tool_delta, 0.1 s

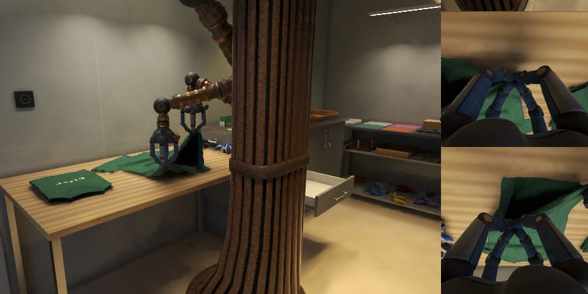R -151 300 1706, 0 100 0, -100 0 -2, 4, tips 0 -12 172, 11 -3 172, 0 12 172, -13 1 172. L -273 419 1473, 0 100 0, 1 0 -100, 8, tips 0 13 173, 12 0 172, 0 -14 173, -12 0 172. Base. Camera 1319, 0 22 98, 100 0 0

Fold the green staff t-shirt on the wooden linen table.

R499499499500500500496t500517487i472503478m500471477r530499478 L499502501499500500492t500481487i471499476m500531476r529500477 B500500500
